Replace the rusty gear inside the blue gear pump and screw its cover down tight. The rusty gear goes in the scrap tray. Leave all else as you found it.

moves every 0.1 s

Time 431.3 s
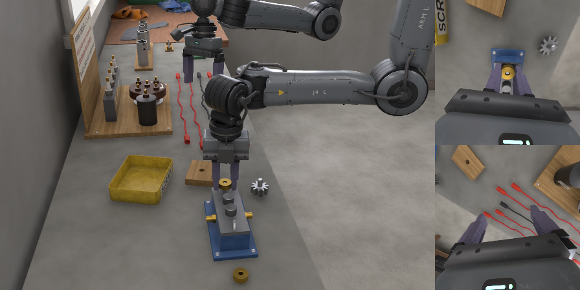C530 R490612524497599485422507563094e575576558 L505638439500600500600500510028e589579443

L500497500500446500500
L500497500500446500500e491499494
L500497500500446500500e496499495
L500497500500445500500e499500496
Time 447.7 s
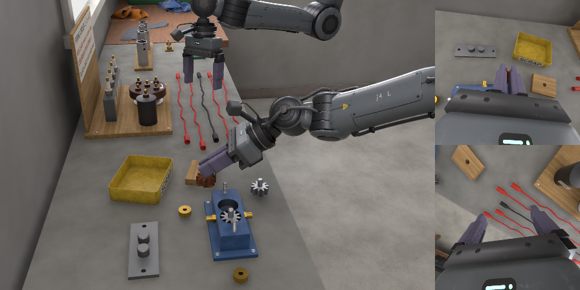C530 R490612524497599485422507563094e575576558 L492625436420559502503500600011e591550383

L461503527500506500500
L461504527501505500500
L461504527501505500500
L462503527500506500500
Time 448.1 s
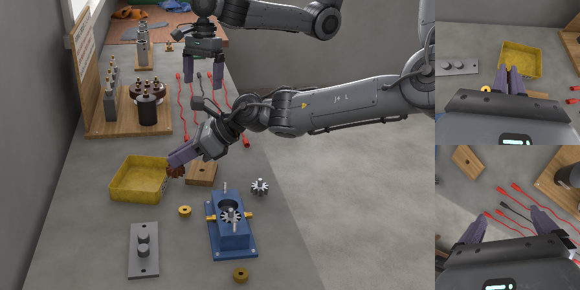C530 R490612524497599485422507563094e575576558 L472627450420559510512500599011e580558392

L462503527500506500500
L464503525500505501500e476512526
L469505522500504501500
L478513516500503500500
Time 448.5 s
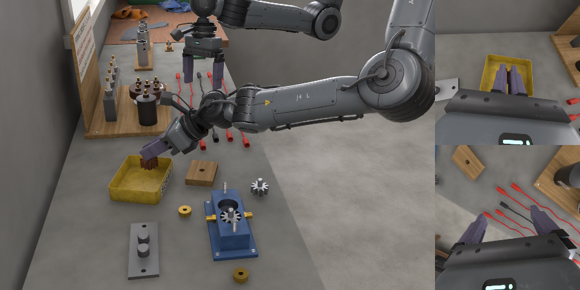C530 R490612524497599485422507563094e575576558 L456629461421559516520500598011e568563403

L486520509500502500500
L494523504
L499523501
L501519500
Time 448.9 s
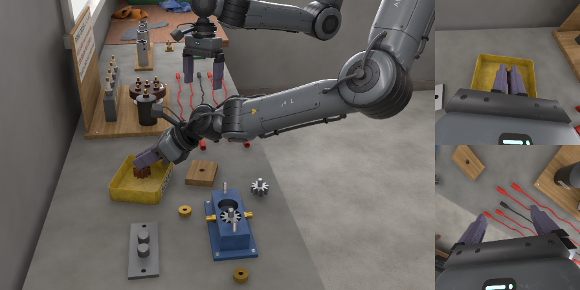C530 R490612524497599485422507563094e575576558 L452639464421559518522500598011e564566411

L500513500500500500515
L500506499
hold
L500500500
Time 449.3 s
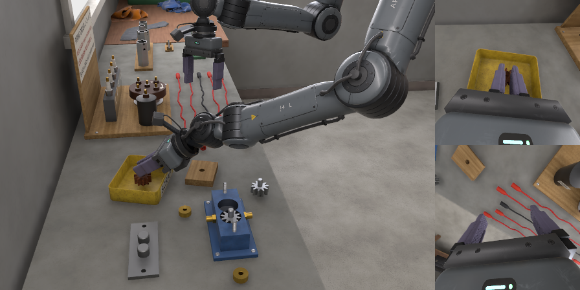C530 R490612524497599485422507563094e575576558 L452642464421559518522500598016e564567412

hold
hold
hold
hold
L500490500
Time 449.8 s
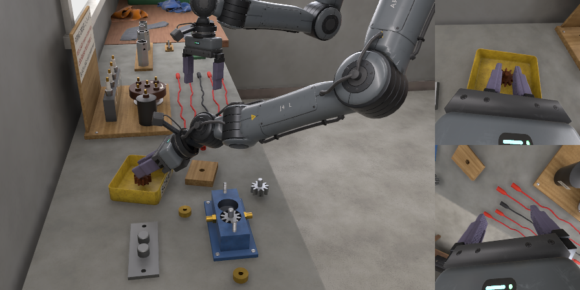C530 R490612524497599485422507563094e575576558 L452643464421559518522500598026e564567413

L501480500
L504476498500501500500
L510478497
L521486495500502499500
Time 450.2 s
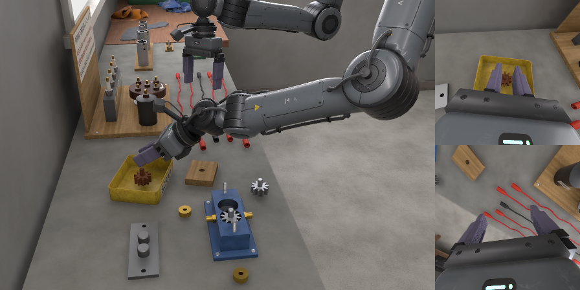C530 R490612524497599485422507563094e575576558 L455633463421559518522500597026e566564406

L531496493499504499500
L540501491499505499500
L546501490500506499500e529489474
L549501489500506499500e529486473
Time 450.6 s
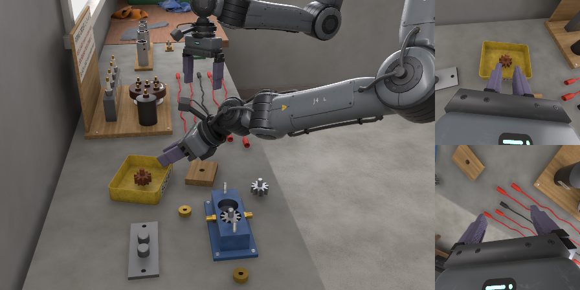C530 R490612524497599485422507563094e575576558 L472632459424560523529500596026e576560395

L549502489500506499500
L548501489500506499500
L548501489500506500500
L549501490500506500500
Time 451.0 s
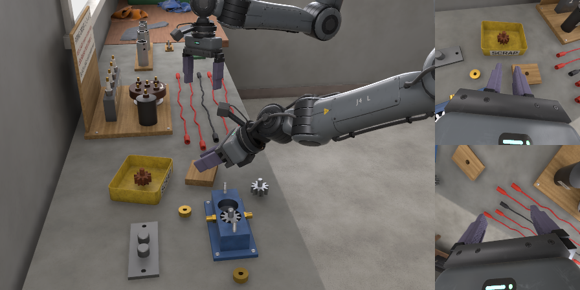C530 R490612524497599485422507563094e575576558 L493632454427561530538500593026e587551383

L549501490500505499500
L548501489500506499500
L548502489500506500500
L548501489500506500500
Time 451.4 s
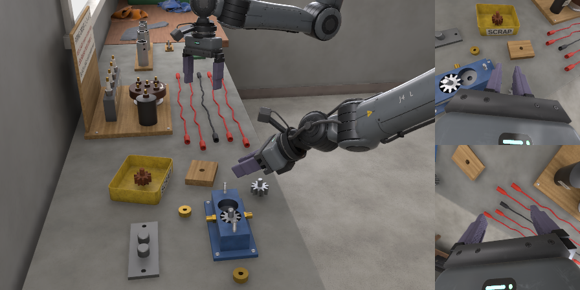C530 R490612524497599485422507563094e575576558 L515633449430562536546500589026e595541376

L548501490500506500500
L542501490500505500500
L535501492500504500500
L523500495
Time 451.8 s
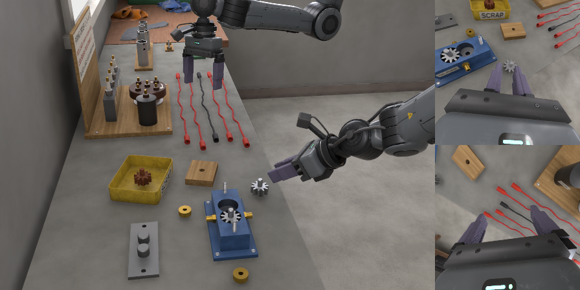C530 R490612524497599485422507563094e575576558 L534633445434562541553500585026e599532371

L513500498500502500500
L505501499
hold
hold
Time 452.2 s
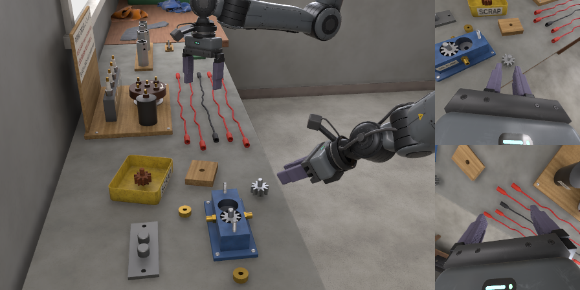C530 R490612524497599485422507563094e575576558 L538633445434562542554500584026e599531371

hold
hold
L493503505
L486506510
L479509516
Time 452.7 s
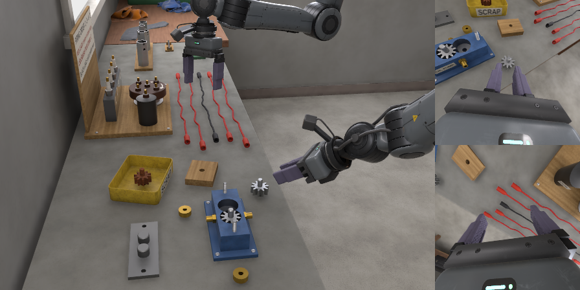C530 R490612524497599485422507563094e575576558 L534635447434562542554500584026e599534372

L477512518
L479514516
L485514511500499500500
L490513506
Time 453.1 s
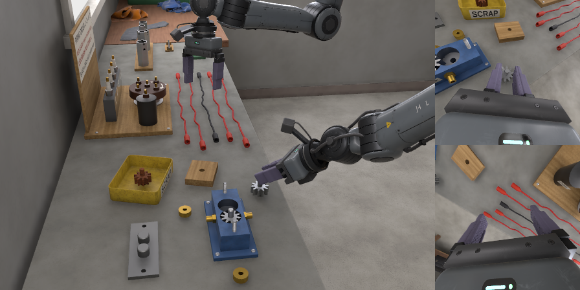C530 R490612524497599485422507563094e575576558 L526640453434562542554500584026e598543378

L493512505500500500500
hold
L499502501
hold
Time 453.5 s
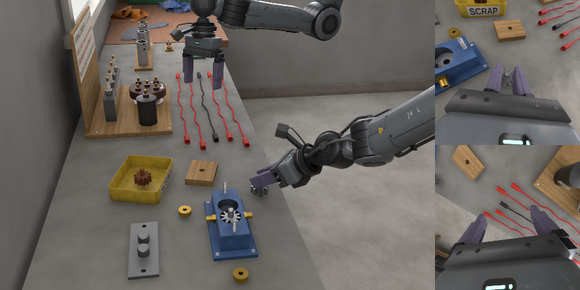C530 R490612524497599485422507563094e575576558 L524644455434562542554500584026e597547380

L500500500500500500481
hold
hold
hold
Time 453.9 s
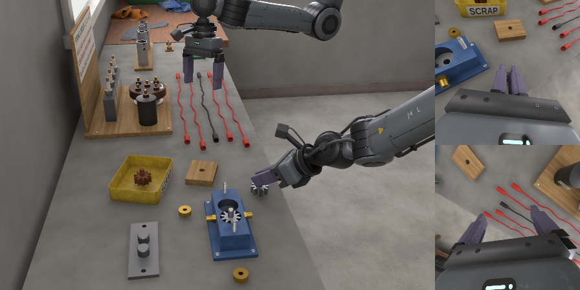C530 R490612524497599485422507563094e575576558 L524644455434562542554500584012e597547380

hold
hold
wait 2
L500493500
L500484499
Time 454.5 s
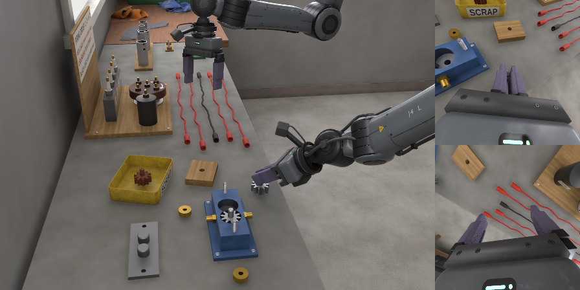C530 R490612524497599485422507563094e575576558 L524642455434562542554500584011e597546379

L498474496500498500500
L495467494500495499500
L490471488499491498500
L486481482499487498500
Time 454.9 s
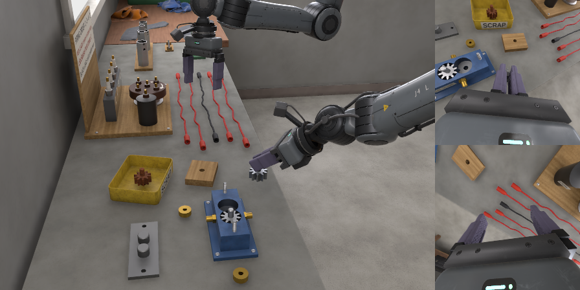C530 R490612524497599485422507563094e575576558 L522631452432564536547500588011e596538374

L483488478500483498500
L481491476499481498500
L480492474499481499500
L480492474500480501500
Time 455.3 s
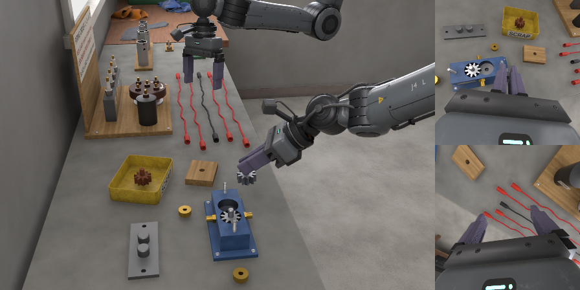C530 R490612524497599485422507563094e575576558 L512626439426566513518500598011e597538374

L481492474500480502500
L482493476500481503500
L484495479500484503500
L489500484500488503500
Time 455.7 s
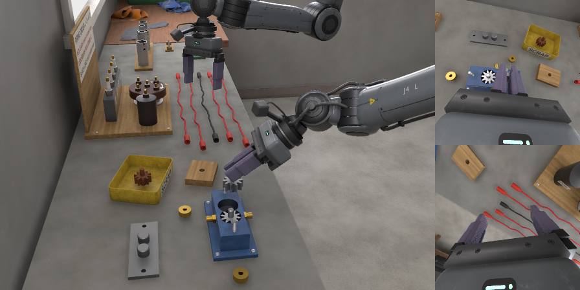C530 R490612524497599485422507563094e575576558 L505624430423563493491500600011e598543377

L493510490500493502500
L496520496499497501500
L498520499
L500516500
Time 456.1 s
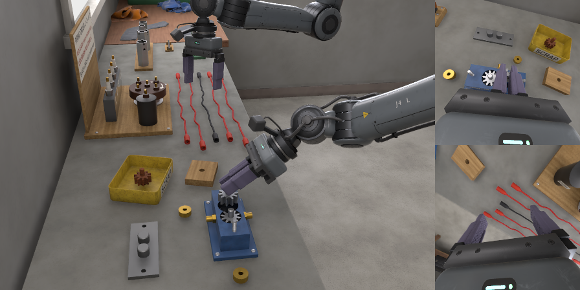C530 R490612524497599485422507563094e575576558 L503631428422562489487500599011e598549382

L501508500
L501502500
hold
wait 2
L500502500
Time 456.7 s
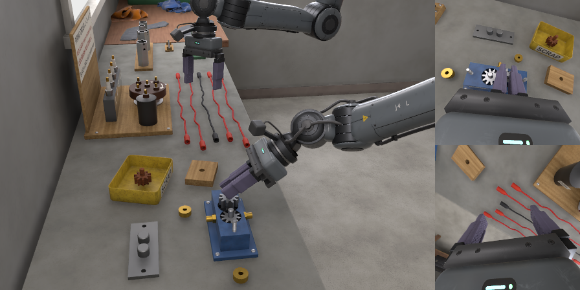C530 R490612524497599485422507563094e575576558 L504633428422562489487500599011e598550383

L500504500
L500504500
L500504500
L500505500
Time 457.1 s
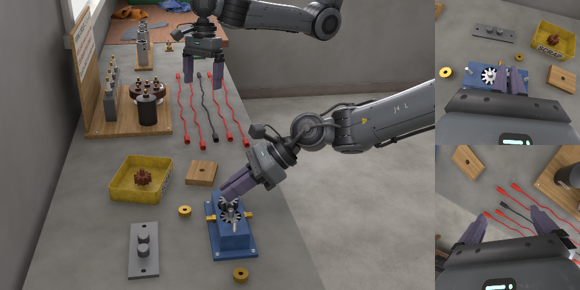C530 R490612524497599485422507563094e575576558 L504635428422562489487500599011e598551384

L500505500
L500505500
L500505500
L500505500
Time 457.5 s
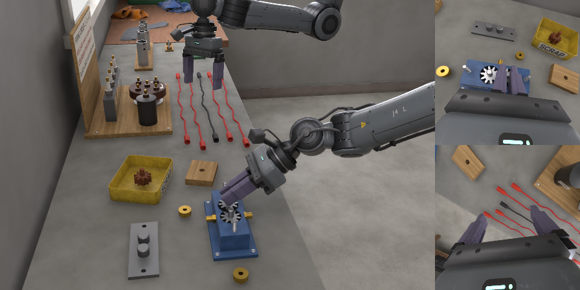C530 R490612524497599485422507563094e575576558 L504637428422562489487500599011e598553385

L500505500501500500514
hold
L500501500500500500500
hold
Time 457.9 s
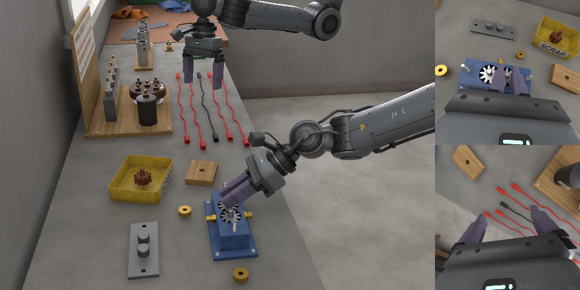C530 R490612524497599485422507563094e575576558 L504639428422562490487500599024e598553386

hold
hold
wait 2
L501491500
L500482500500500500540
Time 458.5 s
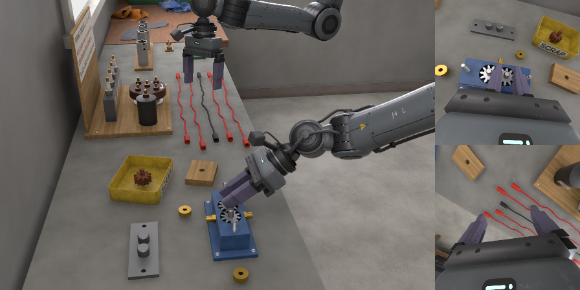C530 R490612524497599485422507563094e575576558 L504637428422562490487500599025e598552385

L497479498500500500540
L493482496500500500540
L485492491500500501540
L477503486500500501540
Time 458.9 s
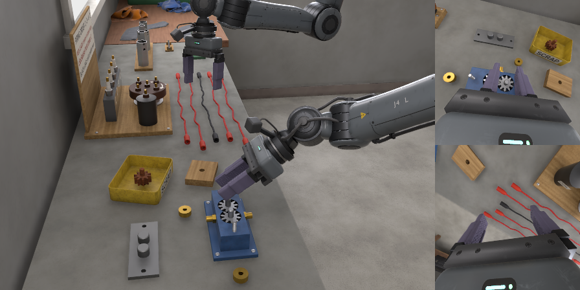C530 R490612524497599485422507563094e575576558 L500630426422562490487500599041e597549381

L469509481500500501535
L465511478500500501500
L463511477500500501500
L465511478500500501500
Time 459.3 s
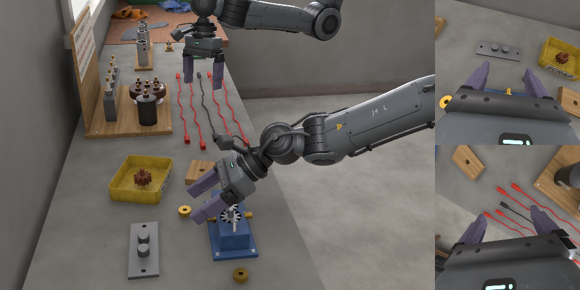C530 R490612524497599485422507563094e575576558 L485635416421560490487500599076e590551383

L468509480499500501500
L474507484500500501500
L483505489
L491504494
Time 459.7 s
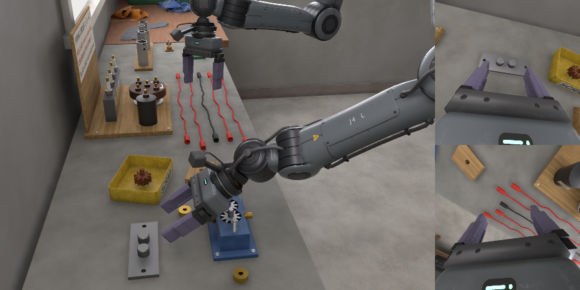C530 R490612524497599485422507563094e575576558 L474638409420559489487500599076e584553386

L496502498
hold
hold
hold
hold
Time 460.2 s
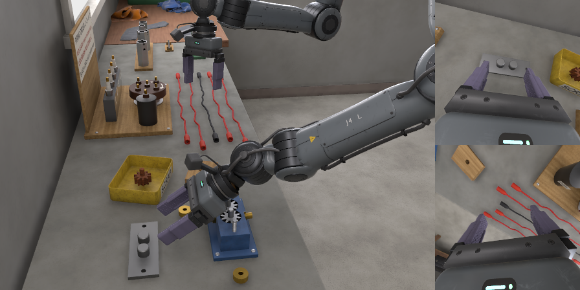C530 R490612524497599485422507563094e575576558 L473639409420559489487500599076e584553386

L495503499
L488507498
L482510499
L480513499499500500500
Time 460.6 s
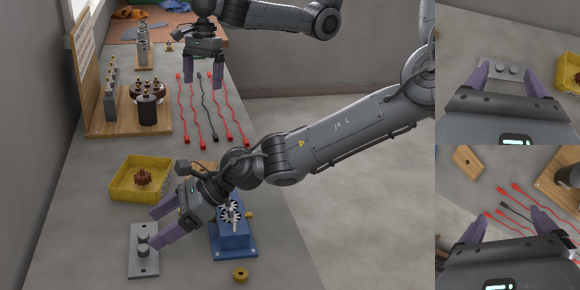C530 R490612524497599485422507563094e575576558 L467642408420559489487500599076e580556389

L483513498
L487512498
L491512498
L494510500
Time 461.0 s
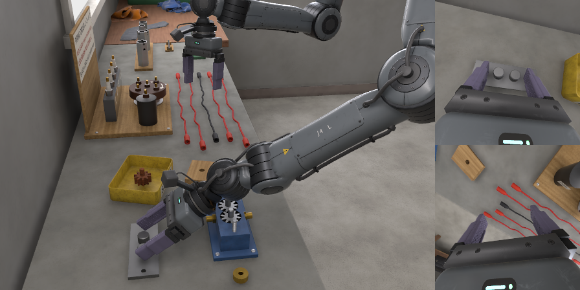C530 R490612524497599485422507563094e575576558 L462647407420559489487500599076e575560395

L497505500
L499502500
hold
L500500500500500500476
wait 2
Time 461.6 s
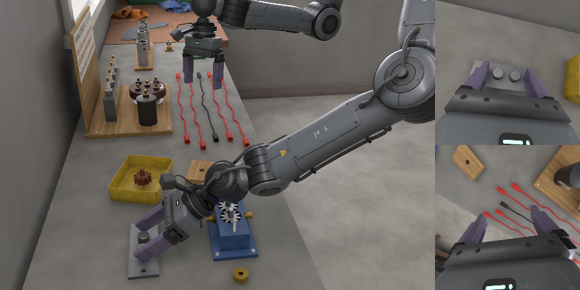C530 R490612524497599485422507563094e575576558 L461649407420559489487500599076e574561397

hold
hold
hold
hold
hold
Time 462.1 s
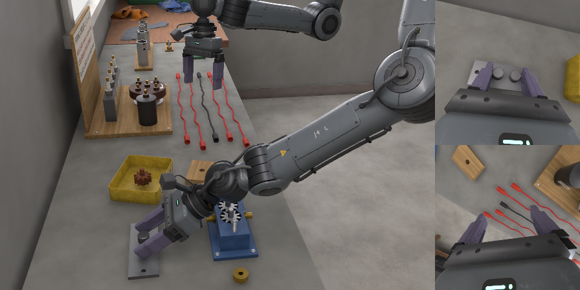C530 R490612524497599485422507563094e575576558 L461649407420559489487500599060e574561397

L500492500500500500490
L502482500
L507469501
L515461505
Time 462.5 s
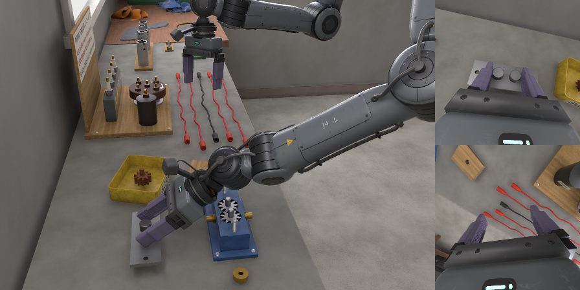C530 R490612524497599485422507563094e575576558 L462641408420559489486501599060e577557391

L525467510
L534479513
L541487515
L543490516
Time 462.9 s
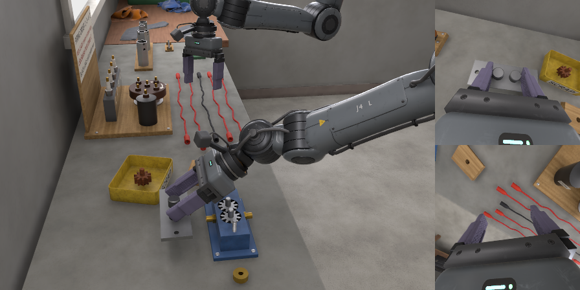C530 R490612524497599485422507563094e575576558 L479629414420559489487501599060e586549382

L544492516
L543492516
L540492515
L536493513
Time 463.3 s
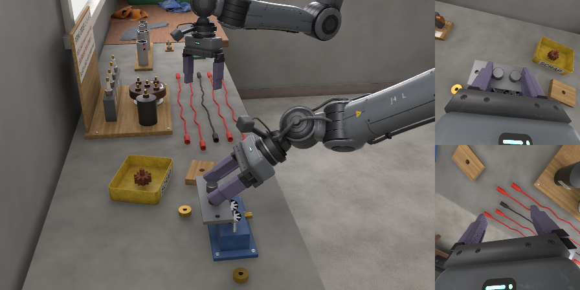C530 R490612524497599485422507563094e575576558 L498626421420559489487500599060e594544378

L527497510
L517501506500501500500
L507507503
L502511501
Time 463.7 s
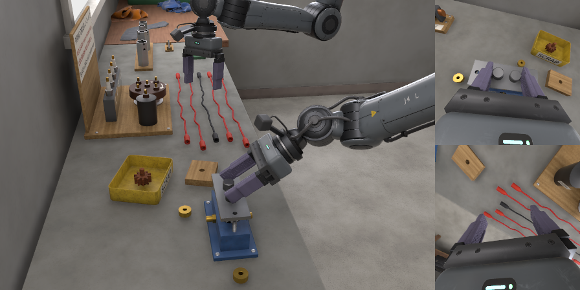C530 R490612524497599485422507563094e575576558 L504627423420559490487500599060e598544378

L500508501
hold
hold
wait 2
L500501500
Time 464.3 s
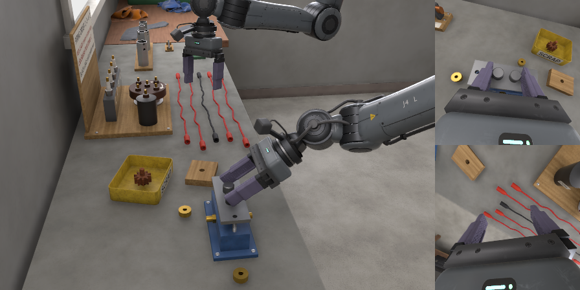C530 R490612524497599485422507563094e575576558 L504629423420559490488500599060e598546379

L500503500
L499505500
L499506500
L500506500
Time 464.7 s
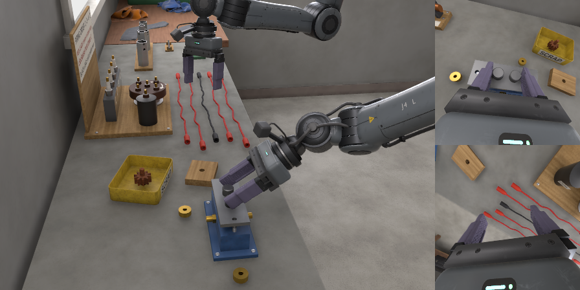C530 R490612524497599485422507563094e575576558 L504631423420559490487500599060e598547380

L500505500
L500505500
L500506500
L500508500
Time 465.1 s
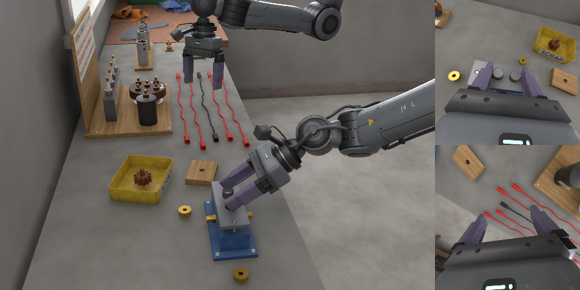C530 R490612524497599485422507563094e575576558 L504633423420559489487501599060e598548381

L499497500
hold
hold
L500500500500500501500
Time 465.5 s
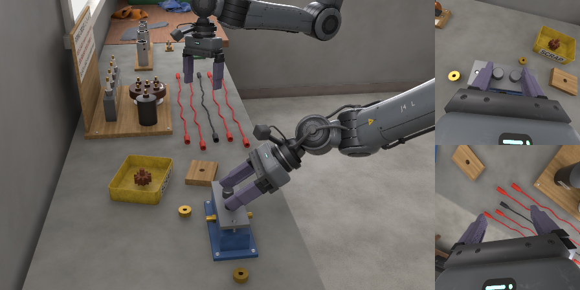C530 R490612524497599485422507563094e575576558 L504632423420559490487500599060e598547381

hold
hold
L501498500
L501496500500499500500
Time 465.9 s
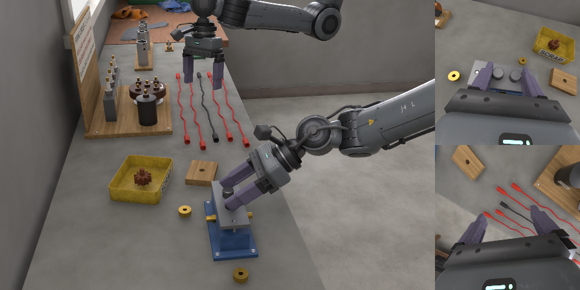C530 R490612524497599485422507563094e575576558 L504632423420559490487500599060e598547381

L500496500
hold
hold
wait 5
L500501500
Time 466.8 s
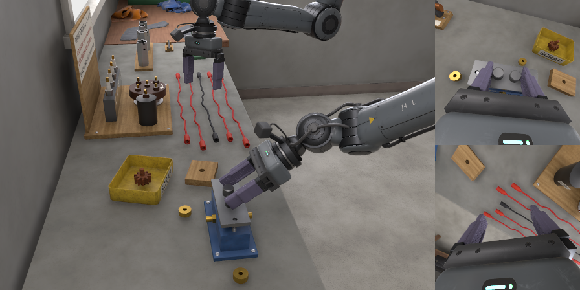C530 R490612524497599485422507563094e575576558 L504631423420559489486500599060e598547380

L499503500
L499505501500501499500
L499505500
L500505500500500500500
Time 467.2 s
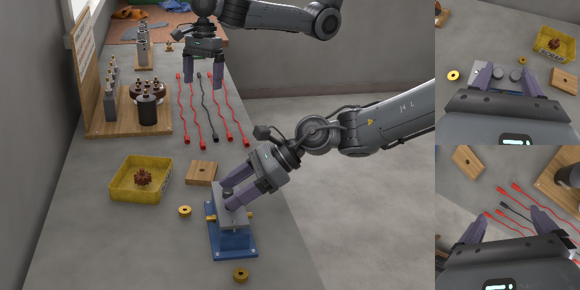C530 R490612524497599485422507563094e575576558 L504633423420559490487500599060e598548381

L500505500
L500505500
L500504500
L500504500
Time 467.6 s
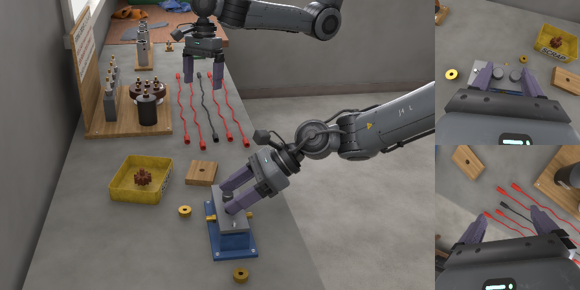C530 R490612524497599485422507563094e575576558 L504635423420559490487500599060e598549382

L500505500
L500504500500500500514
hold
L500501500
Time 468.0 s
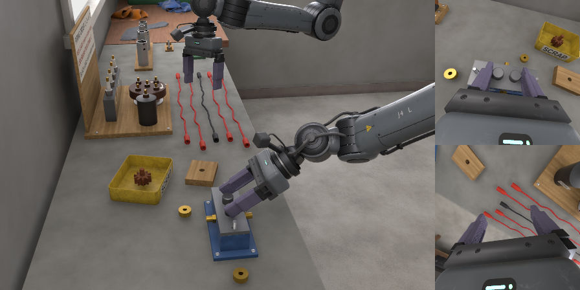C530 R490612524497599485422507563094e575576558 L504636423420559489487500599060e598550383

hold
hold
hold
hold
hold
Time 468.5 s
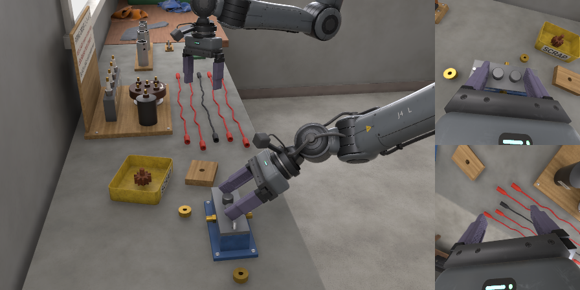C530 R490612524497599485422507563094e575576558 L504636423420559490487500599074e598550383

L500490500
L500479500501499500472
L499468500504497500500
L498464501508494499500
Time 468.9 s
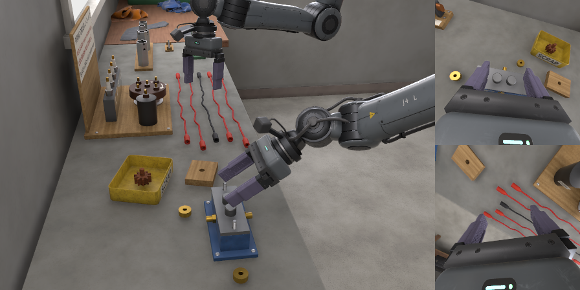C530 R490612524497599485422507563094e575576558 L504626423421560490484496599074e598545379

L495474502517487497500
L492489503526480496500
L492500504532473495500
L492506505535468494500
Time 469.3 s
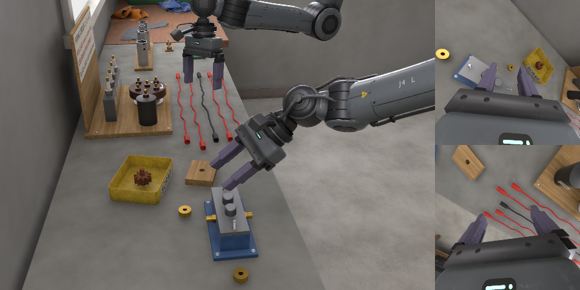C530 R490612524497599485422507563094e575576558 L501621425427568490457466583046e597541376

L491508505536465493500
L490507505535463493500
L490506505533461493500e510528524
L491507506532461493500e513537534
